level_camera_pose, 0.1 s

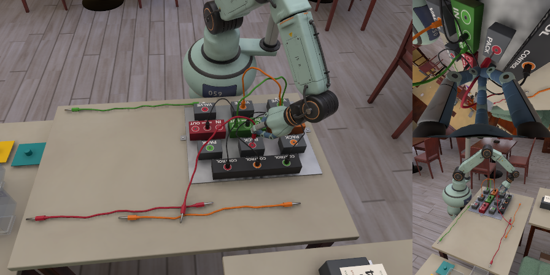R 179 749 672, -48 79 37, -26 28 -92, 0, tips 0 -8 147, 3 3 145, -9 7 147. Base. Camera 884, 1 76 65, 100 -1 0
R545687418452579537474528408000t500500500i500500500m500500500 B500500500

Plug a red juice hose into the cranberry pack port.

R545688418452580536474526407000t500507497i495497497m508493495
